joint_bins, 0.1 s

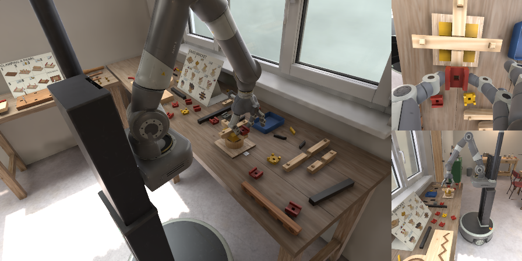R joints 20 20 11 129 -6 35 -13, 470 -43 140, 4 9 -100, 99 -14 2, 37, tips 0 -31 175, 30 94 176, 0 29 177, -30 94 176. Torso joints 793. Base. Camera -184 -590 754, 47 66 -58, 76 -64 -11

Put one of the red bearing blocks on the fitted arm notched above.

128 128 128 128 128 128 128 65 128 126 128 128 128 128 128 130 128 128 128 128 128 128 128 128
